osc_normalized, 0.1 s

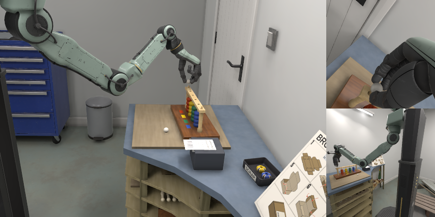R 686 397 1007, 0 0 -100, 100 3 0, 14, tips 20 38 149, 30 72 150, 8 70 150, -13 51 67. Base. Camera 391 -1043 1474, 11 91 -39, 99 -10 4

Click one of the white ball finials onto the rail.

[0.001, 0.000, -0.026, 0.000, 0.000, 0.000, 1.00, 0.006, 0.069, -0.037, -0.006, -0.038, -0.019, 0.000, -0.031, -0.019, 0.000, 0.000, 0.000, 0.000, 0.000, 0.000]
